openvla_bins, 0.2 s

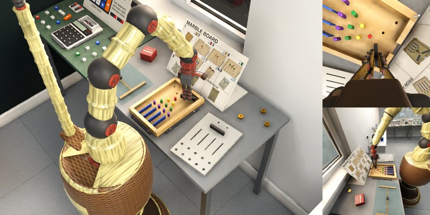R 135 -60 1919, 5 63 77, 36 -73 58, 11. Camera 1499, -5 -64 -77

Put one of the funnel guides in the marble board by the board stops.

130 130 128 128 129 127 0
